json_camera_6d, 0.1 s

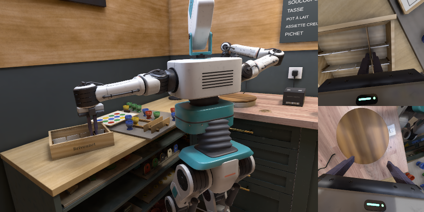R 461 -143 1452, 5 97 25, -92 14 -37, 128. L -354 157 1140, 5 97 25, 88 -16 45, 14. Base. Camera 457, -5 -97 -25
{"right": {"position": [0.461, -0.143, 1.452], "rotation": [0.391, 0.210, -0.896, -0.919, 0.142, -0.368], "gripper": 0.128}, "left": {"position": [-0.354, 0.157, 1.140], "rotation": [-0.475, -0.196, 0.858, 0.879, -0.159, 0.450], "gripper": 0.014}, "base": [0.000, 0.000, 0.000]}

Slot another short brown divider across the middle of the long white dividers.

{"right": {"position": [0.461, -0.143, 1.452], "rotation": [0.391, 0.210, -0.896, -0.919, 0.142, -0.368], "gripper": 0.128}, "left": {"position": [-0.355, 0.152, 1.138], "rotation": [-0.475, -0.196, 0.858, 0.879, -0.159, 0.450], "gripper": 0.014}, "base": [0.000, 0.000, 0.000]}
